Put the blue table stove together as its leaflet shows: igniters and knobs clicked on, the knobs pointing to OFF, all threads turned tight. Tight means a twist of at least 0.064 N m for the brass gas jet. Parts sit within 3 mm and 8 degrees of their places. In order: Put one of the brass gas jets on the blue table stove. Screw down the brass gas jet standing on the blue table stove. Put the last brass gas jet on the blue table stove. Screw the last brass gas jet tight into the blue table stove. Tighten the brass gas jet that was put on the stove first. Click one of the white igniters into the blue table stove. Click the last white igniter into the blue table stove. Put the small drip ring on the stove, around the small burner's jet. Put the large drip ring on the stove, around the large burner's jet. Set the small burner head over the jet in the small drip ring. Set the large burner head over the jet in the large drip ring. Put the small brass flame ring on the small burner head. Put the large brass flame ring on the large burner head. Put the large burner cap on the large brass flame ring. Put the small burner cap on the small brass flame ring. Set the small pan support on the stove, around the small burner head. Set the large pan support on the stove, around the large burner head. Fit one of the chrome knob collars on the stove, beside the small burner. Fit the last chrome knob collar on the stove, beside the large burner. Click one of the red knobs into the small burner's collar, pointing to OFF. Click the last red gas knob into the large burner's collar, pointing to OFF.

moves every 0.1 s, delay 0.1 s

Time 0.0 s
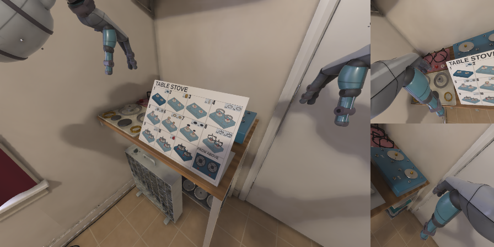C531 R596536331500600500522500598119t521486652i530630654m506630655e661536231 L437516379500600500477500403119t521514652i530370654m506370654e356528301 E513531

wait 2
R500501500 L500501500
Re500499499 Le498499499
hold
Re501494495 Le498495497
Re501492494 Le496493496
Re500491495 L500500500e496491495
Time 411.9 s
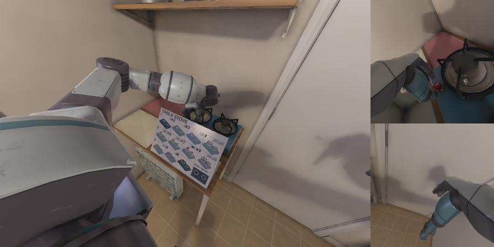C542 R661610291500600500570500571119t521486652i530630654m506630654e647555156 L510634411497600497577500437036t522470653i530414654m506414654e425548377 E545542

Lm500499500
hold
hold
hold
L500489500t500504500i500496500m500496500
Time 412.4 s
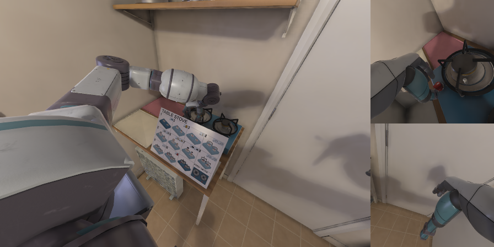C542 R661610291500600500570500571119t521486652i530630654m506630654e647555156 L510632410497600496577500437038t522471653i530413654m506413654e426546377 E545542

L500478500501500500500t500508500i500492500m500492500
L501466500501500499500t500511500i500490500m500490500
L500462499501500499500t500510500i500490500m500491500
L500458499501500499500m500494500e492485498
L500457500502500499500e493484498
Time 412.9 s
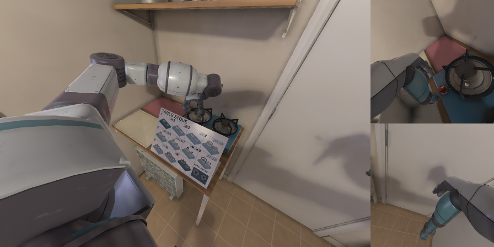C542 R661611291500600500570500571119t521486652i530630654m506630654e647555156 L511616410499600498577500437063t522483653i530400654m506400654e422542376 E545542

L500463500
L500471500
L499485500500500500500
L500494501
hold
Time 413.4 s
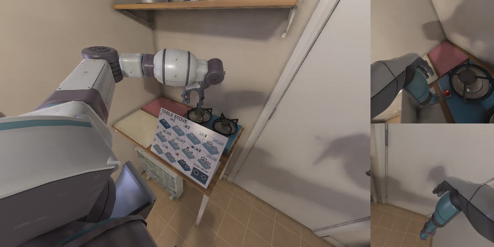C542 R661611291500600500570500571119t521486652i530630654m506630654e647555156 L510604410500600500577500437065t522484653i530399654m506399654e420538375 E545542

hold
hold
hold
hold
hold
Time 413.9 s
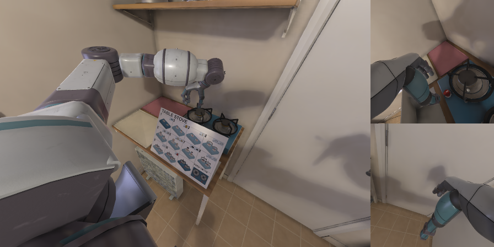C542 R661610291500600500570500571119t521486652i530630654m506630654e647555155 L510604410500600500577500437065t522484653i530399654m506399654e421538375 E545542

hold
hold
hold
hold
hold
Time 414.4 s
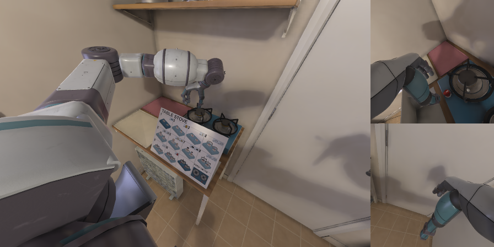C542 R661610291500600500570500571119t521486652i530630654m506630654e647555155 L510604410500600500577500437065t522484653i530399654m506399654e421538375 E545542

done
